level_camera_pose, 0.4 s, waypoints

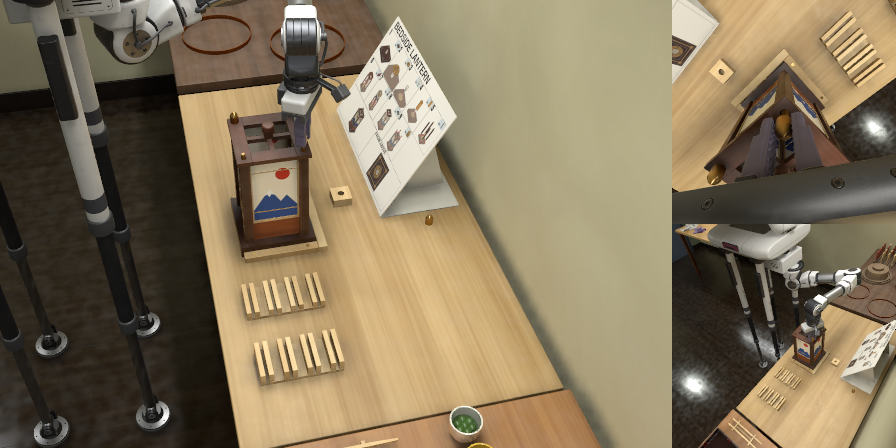R -44 983 1248, 1 100 -1, -28 -1 -96, 17. Base. Camera 1275, 2 70 71, 100 -2 0
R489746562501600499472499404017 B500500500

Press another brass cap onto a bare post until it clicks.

R489746562501600499472499404011
